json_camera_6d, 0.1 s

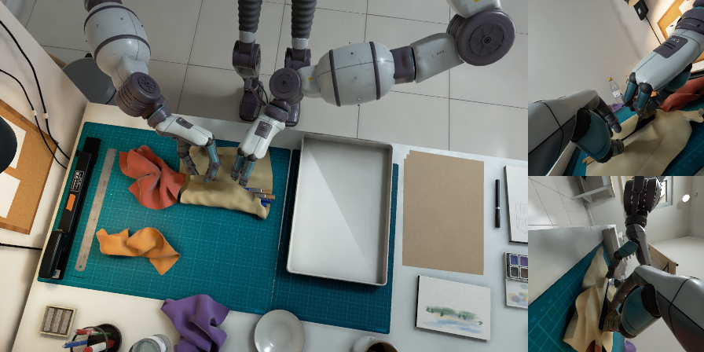R -166 -7 1034, 9 89 45, 97 1 -22, 14, tips 21 41 153, 30 75 155, 6 75 154. L -60 -10 1043, -31 69 65, 27 -59 76, 14, tips 21 -41 153, 30 -75 154, 5 -76 154. Base. Camera 1038, 1 -29 -96
{"right": {"position": [-0.166, -0.007, 1.034], "rotation": [0.204, -0.456, 0.866, 0.974, 0.009, -0.225], "gripper": 0.014, "thumb": [0.021, 0.041, 0.153], "index": [0.030, 0.075, 0.155], "middle": [0.006, 0.075, 0.154]}, "left": {"position": [-0.060, -0.010, 1.043], "rotation": [-0.911, -0.412, 0.001, 0.268, -0.590, 0.762], "gripper": 0.014, "thumb": [0.021, -0.041, 0.153], "index": [0.030, -0.075, 0.154], "middle": [0.005, -0.076, 0.154]}, "base": [0.000, 0.000, 0.000]}

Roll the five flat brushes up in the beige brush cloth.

{"right": {"position": [-0.166, -0.017, 1.031], "rotation": [0.205, -0.482, 0.852, 0.974, 0.015, -0.226], "gripper": 0.019, "thumb": [0.021, 0.039, 0.153], "index": [0.030, 0.077, 0.155], "middle": [0.006, 0.077, 0.154]}, "left": {"position": [-0.058, -0.017, 1.043], "rotation": [-0.905, -0.424, 0.005, 0.287, -0.604, 0.744], "gripper": 0.020, "thumb": [0.021, -0.038, 0.153], "index": [0.030, -0.078, 0.154], "middle": [0.005, -0.077, 0.154]}, "base": [0.000, 0.000, 0.000]}
